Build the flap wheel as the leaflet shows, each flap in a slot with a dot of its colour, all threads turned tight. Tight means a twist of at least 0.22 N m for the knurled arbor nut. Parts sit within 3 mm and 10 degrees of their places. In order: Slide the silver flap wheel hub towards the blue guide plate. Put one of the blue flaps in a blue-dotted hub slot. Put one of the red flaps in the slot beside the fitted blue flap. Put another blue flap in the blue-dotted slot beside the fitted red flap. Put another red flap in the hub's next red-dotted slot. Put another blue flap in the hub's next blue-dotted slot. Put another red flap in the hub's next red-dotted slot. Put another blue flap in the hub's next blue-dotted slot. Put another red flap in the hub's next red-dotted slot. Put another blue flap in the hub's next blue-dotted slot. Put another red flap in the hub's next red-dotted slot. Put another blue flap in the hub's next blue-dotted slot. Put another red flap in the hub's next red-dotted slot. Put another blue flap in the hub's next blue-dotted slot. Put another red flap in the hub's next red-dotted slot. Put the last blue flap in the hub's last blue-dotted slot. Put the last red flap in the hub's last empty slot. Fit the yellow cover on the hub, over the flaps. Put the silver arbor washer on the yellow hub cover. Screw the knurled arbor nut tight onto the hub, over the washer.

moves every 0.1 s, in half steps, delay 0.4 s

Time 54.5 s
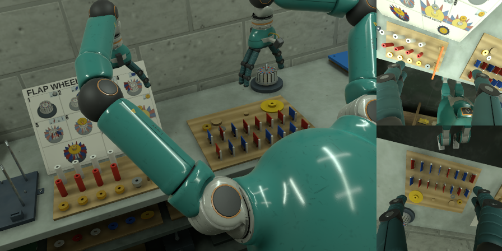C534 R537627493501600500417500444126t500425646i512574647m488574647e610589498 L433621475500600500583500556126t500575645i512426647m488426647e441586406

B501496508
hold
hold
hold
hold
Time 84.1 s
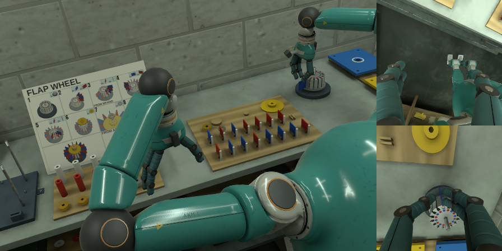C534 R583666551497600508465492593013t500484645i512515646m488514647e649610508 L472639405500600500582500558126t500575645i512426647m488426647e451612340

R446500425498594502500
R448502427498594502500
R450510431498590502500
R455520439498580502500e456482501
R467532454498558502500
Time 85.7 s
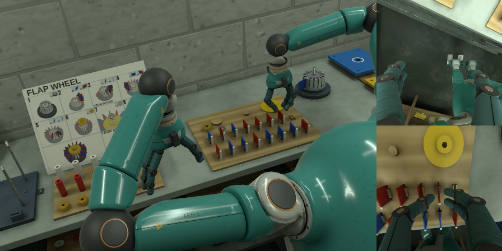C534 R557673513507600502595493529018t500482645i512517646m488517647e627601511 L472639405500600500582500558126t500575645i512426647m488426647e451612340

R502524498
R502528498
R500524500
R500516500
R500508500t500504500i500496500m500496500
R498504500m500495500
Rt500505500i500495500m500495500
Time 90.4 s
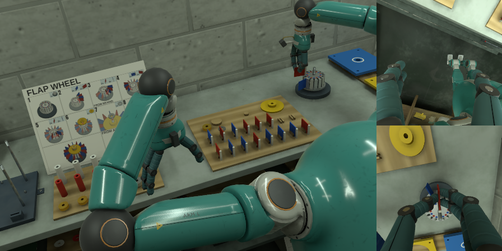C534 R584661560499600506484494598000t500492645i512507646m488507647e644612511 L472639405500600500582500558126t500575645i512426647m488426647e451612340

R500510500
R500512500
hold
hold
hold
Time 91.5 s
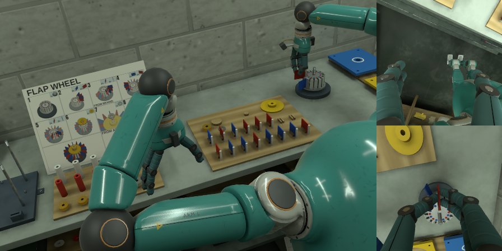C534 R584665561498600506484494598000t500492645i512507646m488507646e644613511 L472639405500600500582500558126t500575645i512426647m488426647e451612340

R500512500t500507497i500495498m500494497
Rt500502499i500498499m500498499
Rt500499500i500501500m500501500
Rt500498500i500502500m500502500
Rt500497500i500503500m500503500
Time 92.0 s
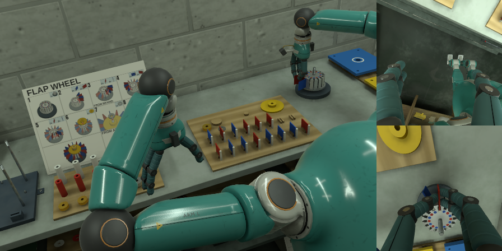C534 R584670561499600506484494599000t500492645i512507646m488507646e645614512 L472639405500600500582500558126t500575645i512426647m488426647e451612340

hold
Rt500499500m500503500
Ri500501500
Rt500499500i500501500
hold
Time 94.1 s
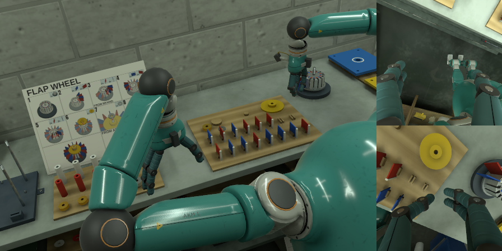C534 R572664521504600506562492578017t500482645i512517646m488517647e645608509 L472639405500600500582500558126t500575645i512426647m488426647e451612340

R485536453496530502500
R493528478498516502500
R498516494
R498508500500500500500
hold
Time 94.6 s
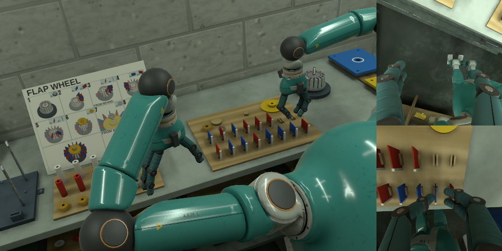C534 R565670495507600503594493533017t500482645i512517646m488517647e634602510 L472639405500600500582500558126t500575645i512426647m488426647e451612340

hold
hold
hold
hold
hold
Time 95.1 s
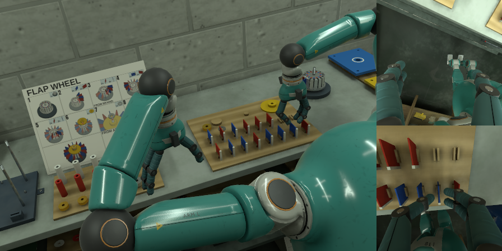C534 R564673493507600502595493529017t500482645i512517646m488517647e632603511 L472639405500600500582500558126t500575645i512426647m488426647e451612340

R500510502
R500522504
R500526504
R500522502
R500516500
R500510498t500503500i500496500m500496500
R500504500t500504500m500495500
Rt500504500i500495500m500495500
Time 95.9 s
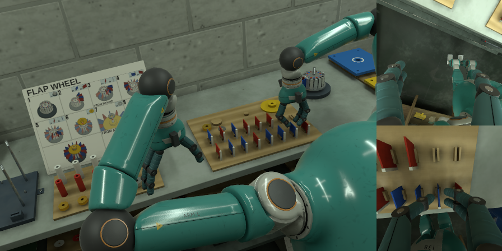C534 R564677494507600502595493529017t500482645i512517646m488517647e631605512 L472639405500600500582500558126t500575645i512426647m488426647e451612340

Rt500504500i500495500m500495500
Rt500504500i500495500m500495500
Rt500504500i500495500m500495500
Rt500504500i500495500m500495500
Rt500504500i500495500m500496500
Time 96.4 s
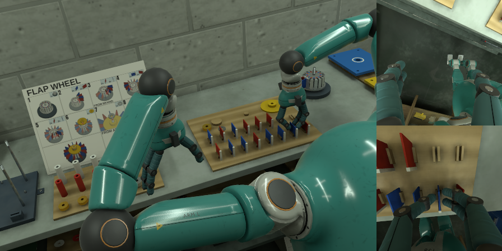C534 R564679493507600502595493529010t500486645i512513646m488513647e631606512 L472639405500600500582500558126t500575645i512426647m488426647e451612340

Rt500501499i500499499m500498499
Rt500505497i500496497m500495497
Rt500509495i500493496m500493496
Rt500510496
Rm500493497
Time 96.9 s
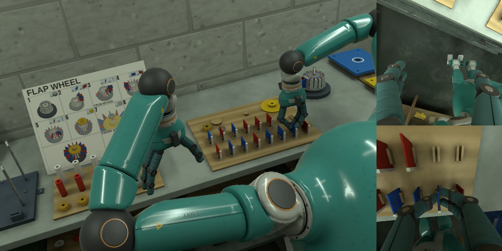C534 R564679494507600502595493529000t500490645i512508647m488507647e631606512 L472639405500600500582500558126t500575645i512426647m488426647e451612340

R500494500t500509496
R500486500
R500468500
R502452500
R504444508500496500500
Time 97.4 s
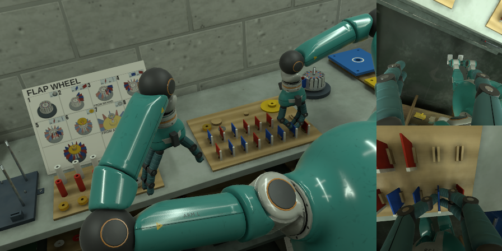C534 R564679494507600502595493529000t500491645i512507646m488506646e631606512 L472639405500600500582500558126t500575645i512426647m488426647e451612340

R507444524500490500500e521486489
R515450553500478500500e529494490
R523460581500466498500e537504492
R532476606500458498500
R535490620502452498500
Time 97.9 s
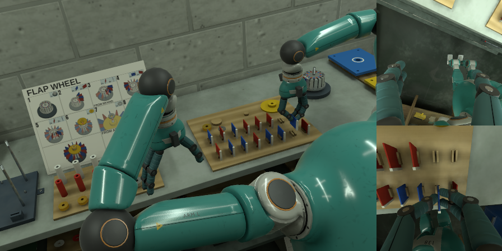C534 R564669494506600502595493531000t500491645i512507646m488506646e633603511 L472639405500600500582500558126t500575645i512426647m488426647e451612340

R537498624502448500500
R535500624502448500500
R535502624502448498500
R535502624502448498500e496510506
R535502622502450500500e488506507
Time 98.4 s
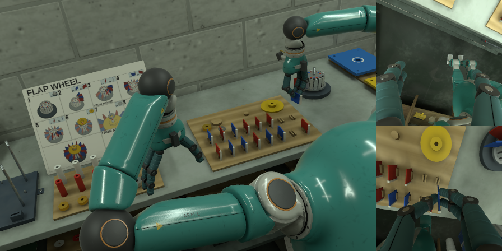C534 R570660517505600504580493559000t500491645i512507646m488506646e642605509 L472639405500600500582500558126t500575645i512426647m488426647e451612340

R532500614504452500500
R525500592504460498500
R518500567502470498500
R510502539502484500500
R501504514502494500500
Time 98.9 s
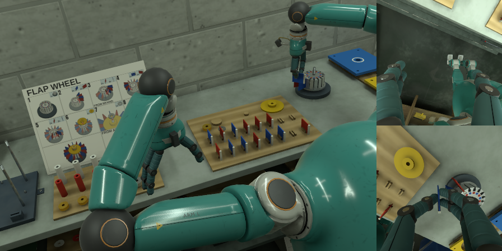C534 R580660551503600505544495589000t500491645i512507646m488506646e643610511 L472639405500600500582500558126t500575645i512426647m488426647e451612340

R498504502
R500506500
hold
hold
hold
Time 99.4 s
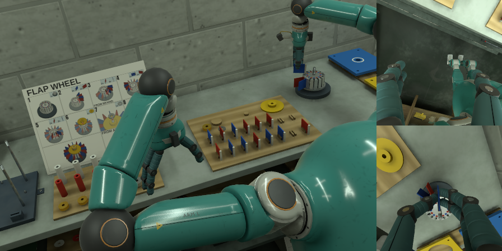C534 R584661566501600506523494597000t500491645i512507646m488506646e638611513 L472639405500600500582500558126t500575645i512426647m488426647e451612340

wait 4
R498502502
R498506502
R500508502
R500508502
R500510500
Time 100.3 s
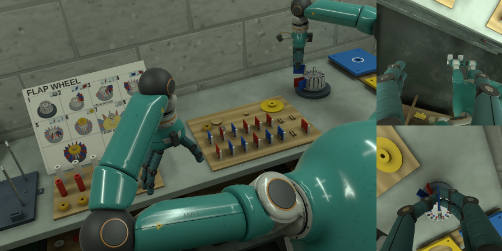C534 R584661566502600507523493597000t500491645i512507646m488506646e638612513 L472639405500600500582500558126t500575645i512426647m488426647e451612340

R500512500
hold
R500502500
hold
hold
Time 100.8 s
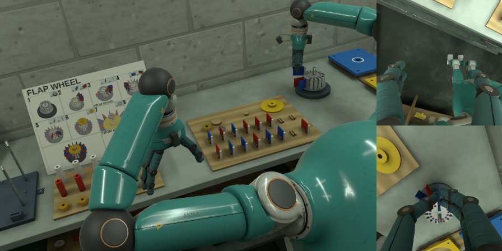C534 R583664567502600506523493597000t500491645i512507646m488506646e638612513 L472639405500600500582500558126t500575645i512426647m488426647e451612340

R500512500
R500522500
R500526500
R500522500
R500516500
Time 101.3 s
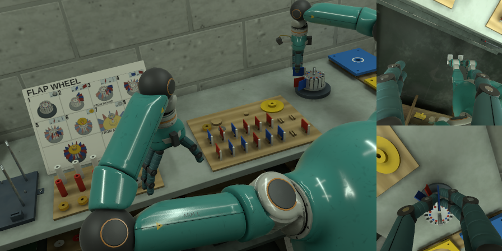C534 R583665567501600507523493597000t500491645i512507646m488506646e638613513 L472639405500600500582500558126t500575645i512426647m488426647e451612340

R500512500t500507497i500495498m500494498
Rt500502499i500498499m500498499
Rt500499500i500501500m500501500
Rt500498500i500502500m500502500
Rt500498500i500502500m500502500
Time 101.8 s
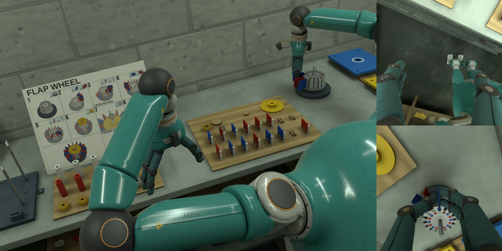C534 R583670567501600506523493597000t500491645i512507646m488506646e639614514 L472639405500600500582500558126t500575645i512426647m488426647e451612340

Ri500502500
Ri500502500m500502500
Ri500502500m500503500
Rt500499500
hold
Ri500501500m500501500
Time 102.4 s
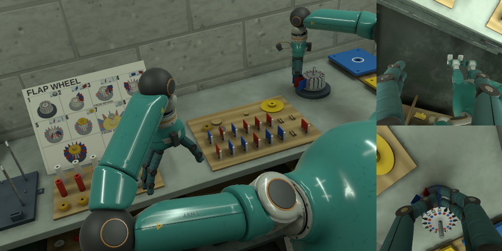C534 R583671567501600506523493597004t500488645i512509646m488509647e639615514 L472639405500600500582500558126t500575645i512426647m488426647e451612340

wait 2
R500496500
R500490500
R498478492500502500500
R497470480500508500500t500495501i500505501m500505500
R493472452500522500500
R488482421500534500500
R486490395500544500500t500498500i500502500e535484480
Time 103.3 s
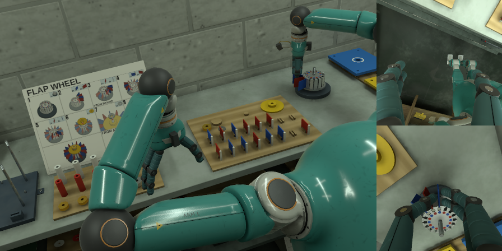C534 R584670567501600506523493597007t500487645i512512646m488512647e639614514 L472639405500600500582500558126t500575645i512426647m488426647e451612340

R483496379498552502500e533484480
R481500371498556502500e527488484
R481500371498556502500e519488487
R479500371496556502500
R479502373496556502500
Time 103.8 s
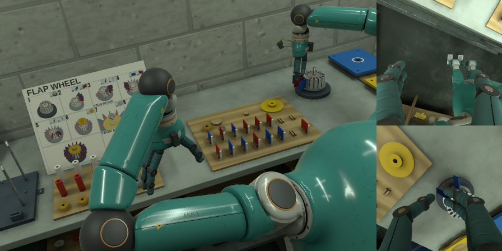C534 R582664550503600507545492589017t500483646i512516647m488516647e645611510 L472639405500600500582500558126t500575645i512426647m488426647e451612340

R481512379498552500500
R484524391496548500500
R489532419496536500500
R493536450498522502500
R495528476
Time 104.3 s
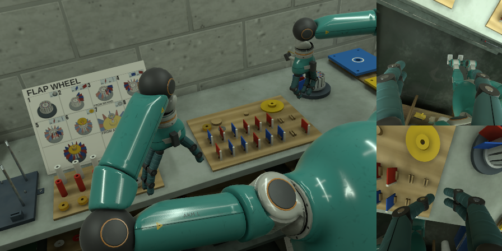C534 R577664516505600505584493555017t500482646i512517647m488517647e649608507 L472639405500600500582500558126t500575645i512426647m488426647e451612340

R498516492498502500500
R500508500
hold
hold
hold
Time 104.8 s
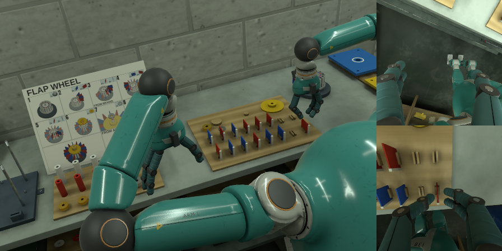C534 R575672497506600503595494530017t500482646i512517647m488517647e645607509 L472639405500600500582500558126t500575645i512426647m488426647e451612340

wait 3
R500512498
R498524496e496500502
R498526498e496498502
R500522500
R500516500
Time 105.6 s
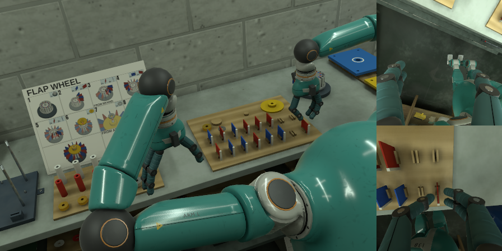C534 R575673497506600502595493530017t500482646i512517647m488517647e645608509 L472639405500600500582500558126t500575645i512426647m488426647e451612340

R500510500t500504500i500495500m500496500
R500504500t500505500m500495500
Rt500505500i500494500m500495500
Rt500505500i500494500m500495500
Rt500505500i500494500m500495500
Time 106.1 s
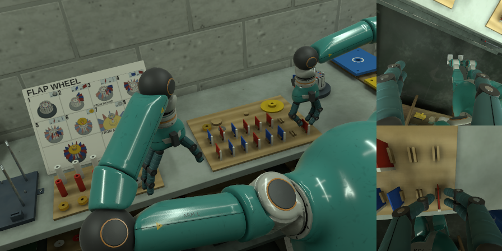C534 R575679496506600502595493530017t500482646i512517647m488517647e644608510 L472639405500600500582500558126t500575645i512426647m488426647e451612340

Rt500505500i500494500m500495500
Rt500505500m500495500
R500492500t500503499i500497499m500498499
R500480500t500507496i500494496m500496497
R500460500t500510494i500491495m500493496
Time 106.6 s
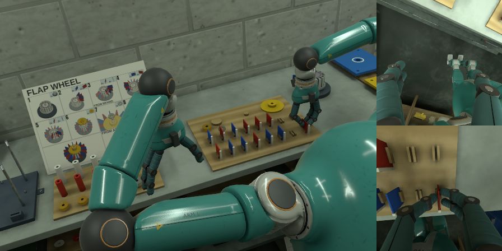C534 R575679496506600502595493530003t500489646i512509647m488510647e644608510 L472639405500600500582500558126t500575645i512426647m488426647e451612340

R502442504
R505434520500496500500t500510495m500492497
R508432543500490500500
R514432577500480500500
R518436607500474500500
